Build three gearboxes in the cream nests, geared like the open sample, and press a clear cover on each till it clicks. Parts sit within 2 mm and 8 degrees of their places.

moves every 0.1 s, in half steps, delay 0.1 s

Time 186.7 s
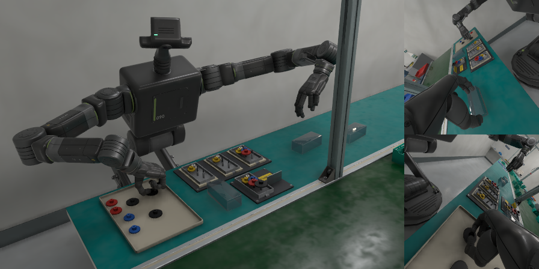C524 R452653495500600500579500562000t518535605i519557607m507543571r490540564l479539557e364611506 L588623574499600500573501568059t515490625i524416625m506416625r490460566l479461560e580597655

R505474505m500500497l500500497e507488494
R516456508t501505498i501495498m500500497r500500497l500500498e514482490
R538448520m500500497l500500498
R561450532m500500497r500500497l500501498
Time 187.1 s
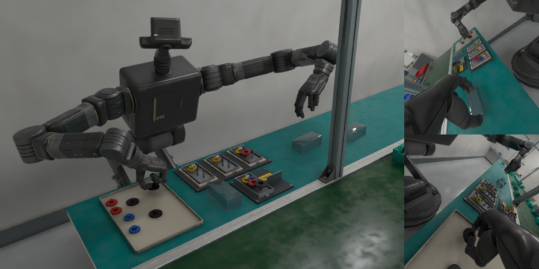C524 R455647496500600500579500562000t518535606i519556608m507543568r490540560l479539554e365609505 L588623574499600500573501568059t515490625i524416625m506416625r490460566l479461560e580597655

R578464542
R590480546m500500497r500501498l500501498
R592492547e579492468
R592496547e580490472
